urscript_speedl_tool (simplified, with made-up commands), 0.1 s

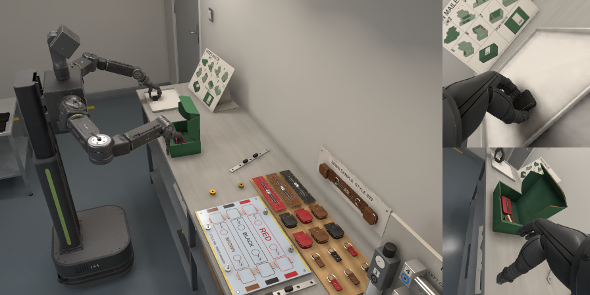R -226 997 1504, 0 100 0, 30 0 95, 81, tips 13 -10 103, 18 89 104, 4 90 105, -11 90 102, -24 88 86. L -428 1109 2272, 0 100 0, -97 0 -26, 33, tips 13 -13 105, 17 -61 106, 4 -58 105, -10 -60 102, -23 -60 92. Base. Camera 1947, 0 55 83, 100 -1 0

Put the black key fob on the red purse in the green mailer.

right: speedl(in_tool([0.000, 0.000, 0.000, 0.00, 0.00, 0.00]), a=5)
right: rq_move(0)
right: set_thumb([0.000, 0.000, 0.000])
right: set_index([0.000, 0.000, 0.000])
right: set_middle([0.000, 0.000, 0.000])
right: set_ring([0.000, 0.000, 0.000])
right: set_little([0.000, 0.000, 0.000])
left: speedl(in_tool([0.000, 0.000, 0.000, 0.00, 0.00, 0.00]), a=5)
left: rq_move(205)
left: set_thumb([0.000, -0.015, 0.000])
left: set_index([0.000, 0.020, 0.000])
left: set_middle([0.000, 0.014, 0.000])
left: set_ring([0.000, 0.015, 0.000])
left: set_little([0.000, 0.013, 0.000])
set_base([0.000, 0.000, 0.00])
